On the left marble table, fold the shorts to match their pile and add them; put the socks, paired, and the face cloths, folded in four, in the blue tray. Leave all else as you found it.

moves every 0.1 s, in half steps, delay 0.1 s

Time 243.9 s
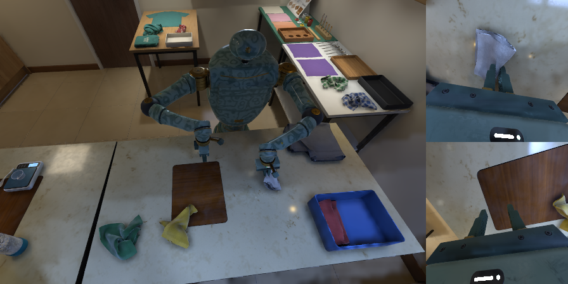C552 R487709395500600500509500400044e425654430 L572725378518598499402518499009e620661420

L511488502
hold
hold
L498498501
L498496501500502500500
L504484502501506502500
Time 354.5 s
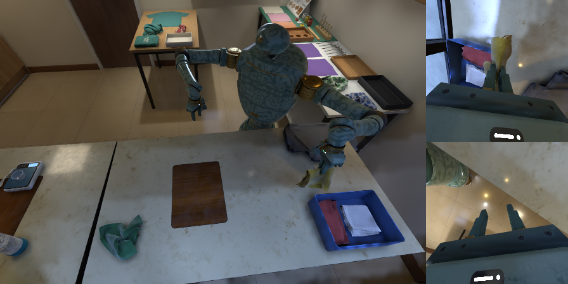C552 R474710468500600500438500422043e454647536 L619683356502597476492524597008e676652402

L592498456492500499500
L592496456492500499500
L589496456492502499500
L587498453492502499500
L583498451490500497500
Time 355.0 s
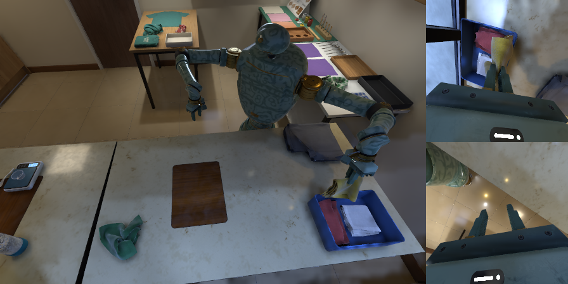C552 R474709468500600500438500422043e454647536 L643683344502596471492529595008e686649412

L579498449490500497500
L577498445490500500500
L573498441490500500500
L569502436489500498500
L563506431489500498500
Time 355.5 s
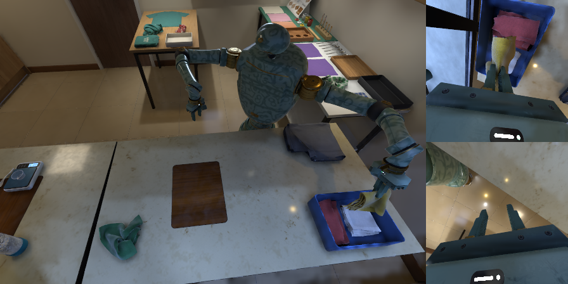C552 R474709468500600500438500422043e454647536 L664683328503593464492536593008e688648414

L554510432489500498500
L545510436489500498500
L535508446490500497500
L523506460
L509502478
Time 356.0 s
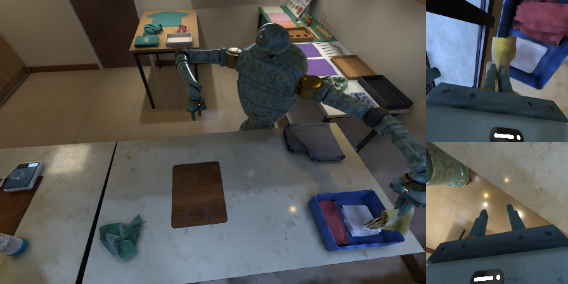C552 R474709468500600500438500422043e454647536 L677686311504591458493542590008e680651405

hold
L497498500497500500500
hold
hold
L498498501498500501500
